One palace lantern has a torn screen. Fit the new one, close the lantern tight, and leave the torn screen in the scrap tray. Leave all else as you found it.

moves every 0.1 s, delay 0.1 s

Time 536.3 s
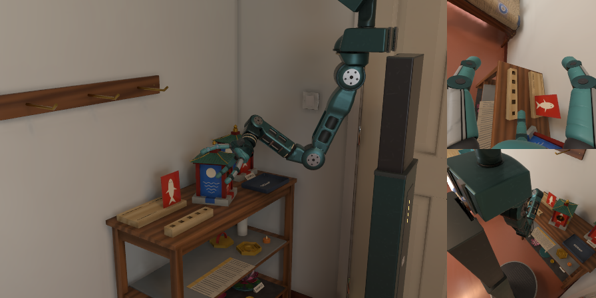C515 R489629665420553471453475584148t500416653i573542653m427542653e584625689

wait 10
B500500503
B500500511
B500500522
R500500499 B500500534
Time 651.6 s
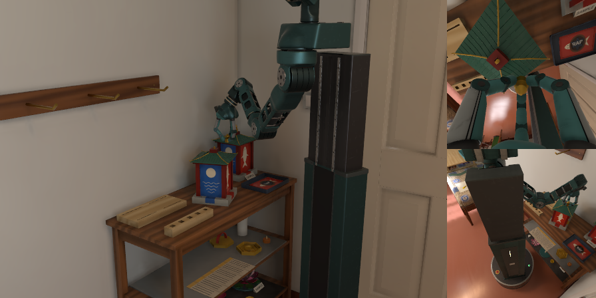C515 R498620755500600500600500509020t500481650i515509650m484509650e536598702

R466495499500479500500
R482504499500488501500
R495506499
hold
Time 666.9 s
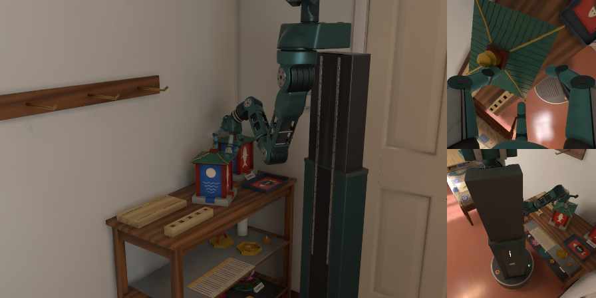C515 R498632744478597511587524457091t500449652i548528652m452528652e544617678

R491500510t500495500
R495500513
R499499516t500494500
R506500517
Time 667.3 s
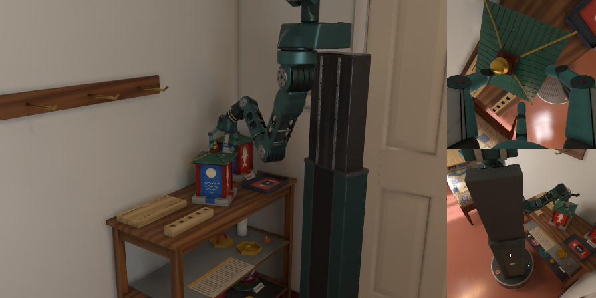C515 R494632747478597510588524458094t500445652i548528652m452528652e542615681

R512500514t500499500
R516500507t500501501
R516499500t500504501
R514500493t500506501
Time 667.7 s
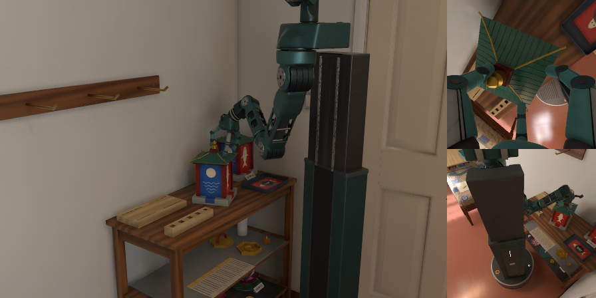C515 R498632753478597511587524458098t500438652i548528652m452528652e543614684

R511501488t500508500
R506501483t500511500
R502501480t500511500
R502501479t500508500
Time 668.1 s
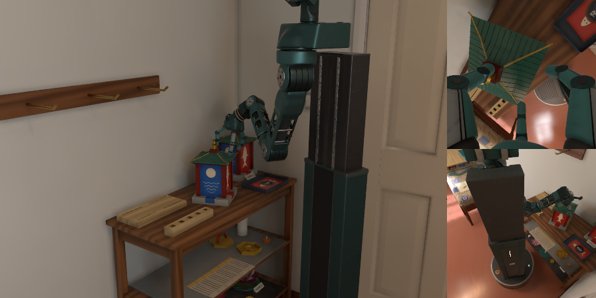C515 R503632751478597512586525456096t500442652i548528652m452528652e545616682

R501501479
R495500484t500498500
R485500489t500496500
R478501496t500495500
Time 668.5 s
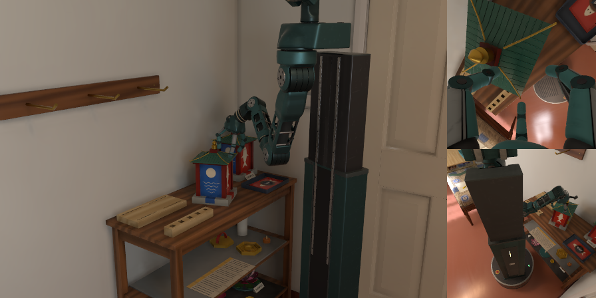C515 R502632742478597511587525457091t500449652i548528652m452528652e546618677

R476500502
R478500510
R483499517
R493499522
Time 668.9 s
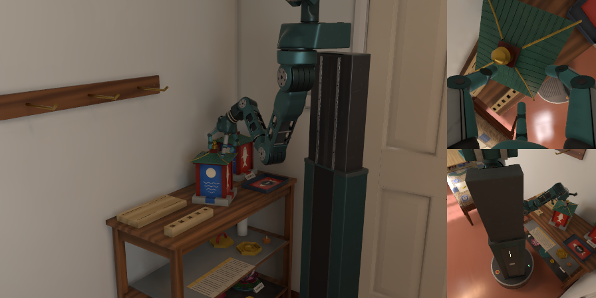C515 R493632743478597511587524457094t500444652i548528652m452528652e541617678

R501500522
R504500514
R503500505
hold
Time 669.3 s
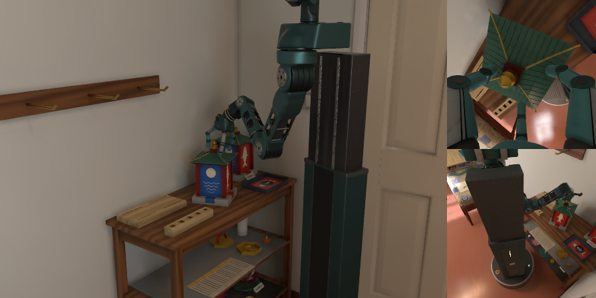C515 R492632751478597510587524457094t500444652i548528652m452528652e540613684

hold
hold
hold
R497498502500495499500t500506500i495497500m505497500
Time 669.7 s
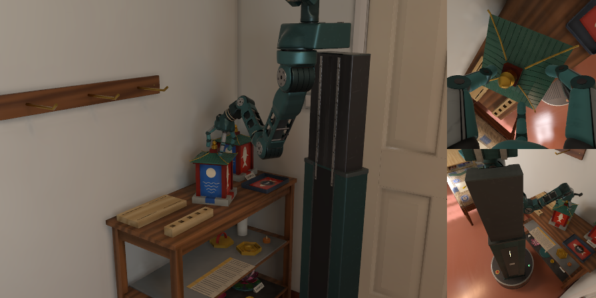C515 R492632751478597511587524457094t500444652i548528652m452528652e540613684

R493496503500488497500t500511500i490494500m510494500
R491495504500482495500t500512500i489494500m511494500
R491495505501477494500t500512500i489494500m510494500
R491496505501472492500t500512500i490494500m510494500
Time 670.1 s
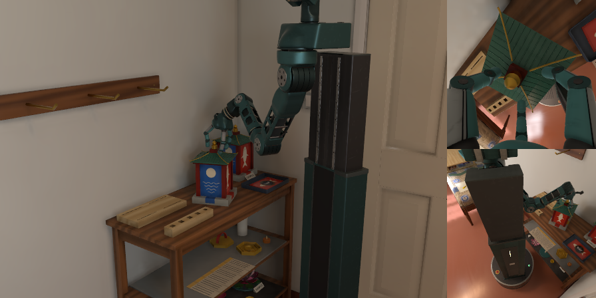C515 R490631752481598508594521471077t500454653i540523652m460523652e538610689

R492497504500469492500t500512500i490494500m510494500
R493497503500468492500t500512500i490494500m510494500
R495498503500469492500t500510500i490494500m510494500
R496498502500473493500t500505500i496498500m504498500
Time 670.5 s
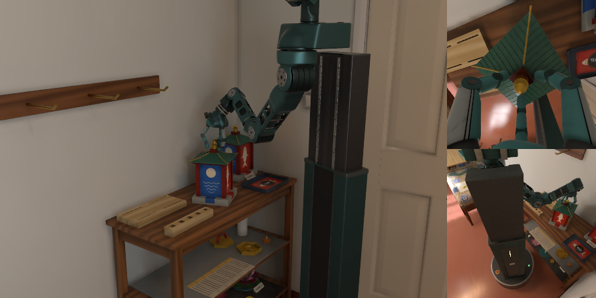C515 R486630754490599502598509514050t500468653i529517652m471517652e533600699

R497499501500479494500t500504500i496498500m504498500
R499500500500486496500t500504499i497498499m503498499
R500500500500492498500t500510496i488493495m512493495
R501499500500496499500t500502500i499499500m502499500
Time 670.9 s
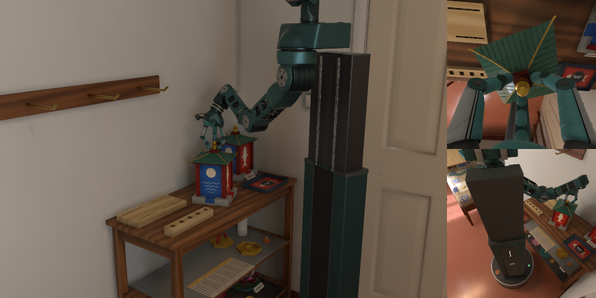C515 R485630755499600500589501545036t500475652i523513652m476514652e528591705

Rt500497501
Ri505503503m496502503
Rt500497501
Rt500503500i499499500m501499500
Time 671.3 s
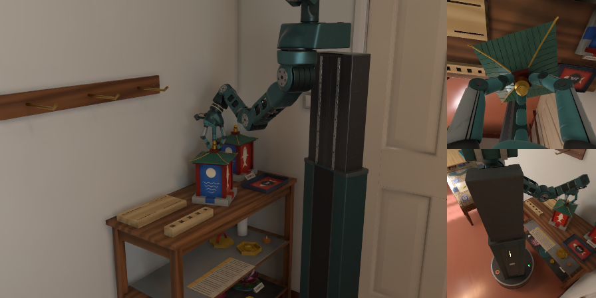C515 R486629755500600500587500548032t500475652i521512652m479512652e527590706

Rt500509500i493496500m507496500
Rt500509500i491495500m508495500
Rt500505498i492495497m508495497
Rt500511494i485491491m517490490
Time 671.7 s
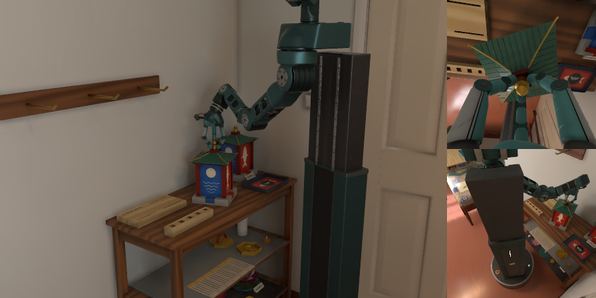C515 R486629755500600500588500548022t500482653i517510653m482510654e527590706

Rt500517490i478487485m524486484
R499500500500501500500i479488487m522487486
R499499500501506500500t500515492
R500500499501512500500t500515492m523487485
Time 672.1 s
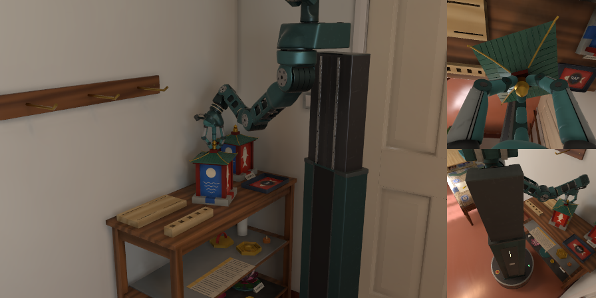C515 R486630755500600500588500547019t500483651i516509651m484509652e527590706

R500500499500522500500i479488487
R500501500500531500500t500516492m523486485
R500501500500536500500i478487486m524486485
R500500499500538501500t500517491i477486485m525485484
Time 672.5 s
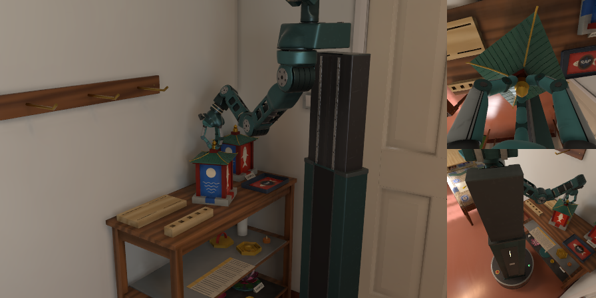C515 R486630755500600500599500513019t500484651i516509651m484509652e529595702

R499501499500538501500
R499501499500538500500
R500500499500537500500
R499500499501534500500
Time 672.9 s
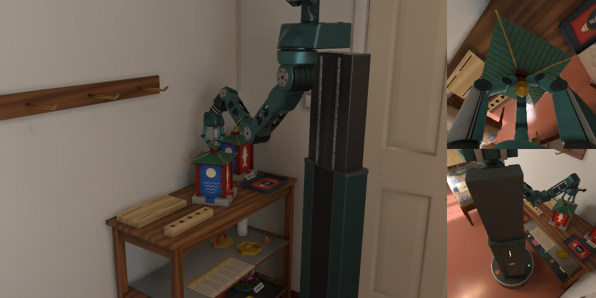C515 R486630755500600500591500458019t500484651i516509651m484509652e529601696

R499500499501527500500
R499500499500518500500
R499500499500509500500
hold
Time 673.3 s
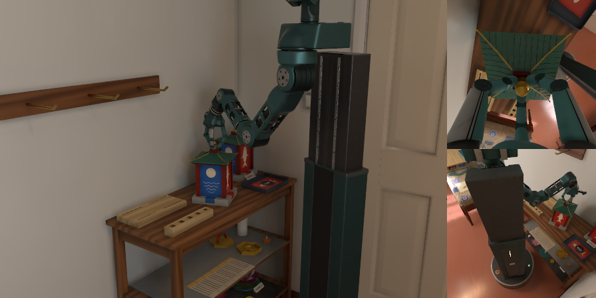C515 R486630755500600500571500430019t500484651i516509651m484509652e527604692

hold
R499499499t500513493i482489489m519488488
R499498499t500505498i494496497m507496497
R499498499500494500500t500499500i501500500m499500500
R499498499500488500500t500499500
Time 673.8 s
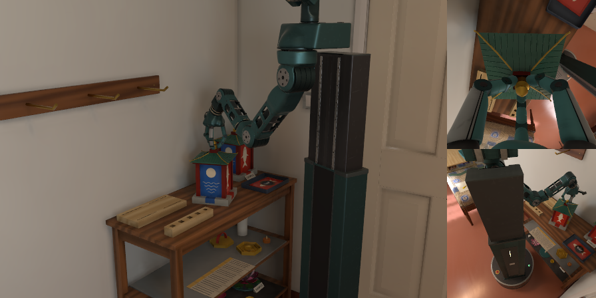C515 R486630755500600500571500430020t500483651i516510652m484509652e527604692

R500499499500478499500t500498500i501501500m499501500
R500499499500469499500t500498500m498501500
R500500500500464500500t500497499i501501499m497502499
R500500500500462500500m498501500
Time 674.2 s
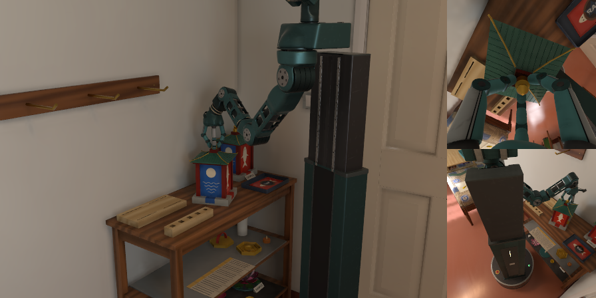C515 R485629755501600501591500459025t500480652i519511652m482511652e528602694

R501500500499461500500t500499500
R501500500499461500500
R501500500500462500500
R500499500500465500500t500499501i500500501m499500500
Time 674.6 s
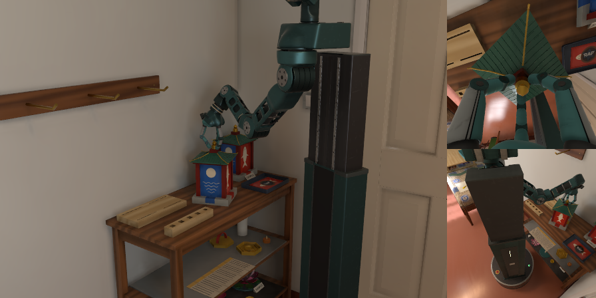C515 R486629755500600500599500515028t500479651i520511651m480512652e529597700

R500499500500474500500t500498501i501501501
R500500500500483500500t500497501m499501500
R500500500500492500500
Ri501501500
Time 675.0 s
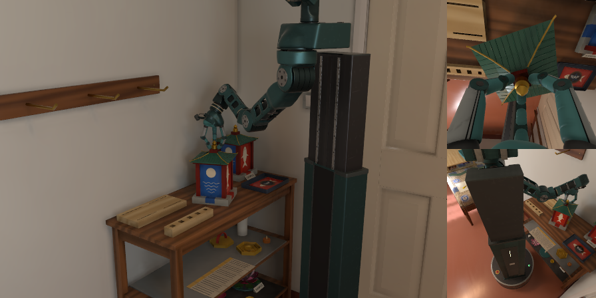C515 R486629755500600501588499548031t500477652i520512652m479512652e527591705

R500500499
hold
Rt500503500i498499500m502499500
Rt500508500i493496500m507496500
Rt500504500i497498500m503498500
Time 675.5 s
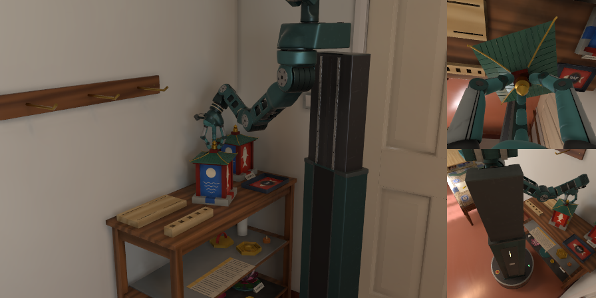C515 R486629755500600501588500548030t500477652i520512652m480512652e527590705

Rt500506498i492496497m508495497
Rt500512494i484491491m516491491
Rt500519489i476486484m525486483
R500499500500501500500i476486484m525486484
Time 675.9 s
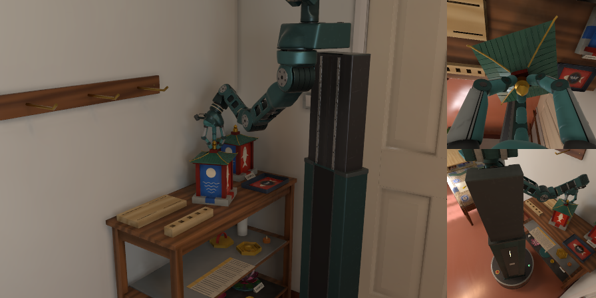C515 R486630755500600501588500548020t500483651i517510651m484510652e527591705

R500499500500506500500
R500500500500512500500t500516491
R500500500500522501500
R500500500500531500500
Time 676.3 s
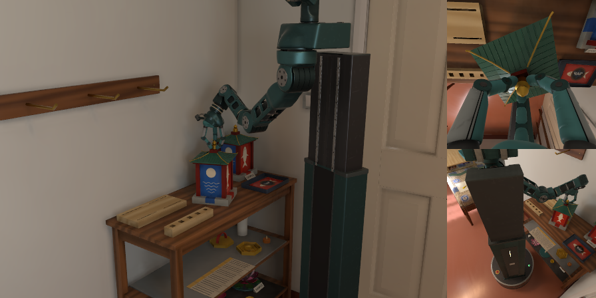C515 R486630755501600500593499536019t500484650i516509651m484509651e528592704

R500500500500536500500
R500500500501537500500
R501500500501538500500
R501500499500538500500
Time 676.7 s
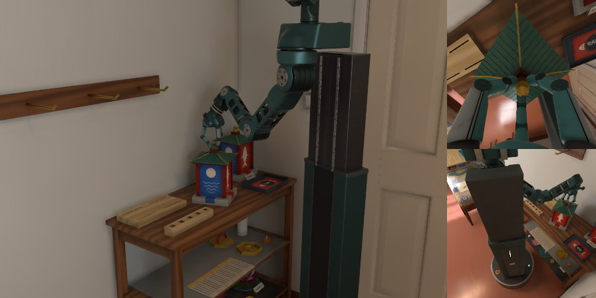C515 R486630755501600500599499485019t500484650i516509651m484509651e529599699

R500500499500537500500
R500500499500534500500
R501500499500526500500
R500500499501518500500
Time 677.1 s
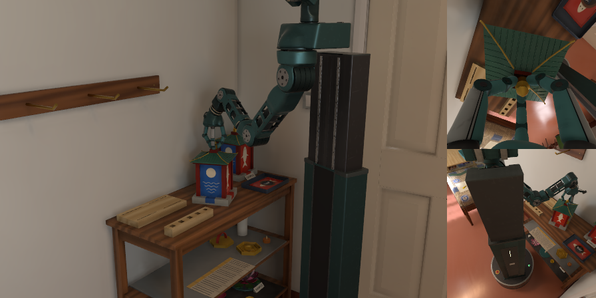C515 R486630755500600500578499438019t500484650i516509651m485509651e528603693

R500500499501509500500
R500500499500503500500
hold
hold
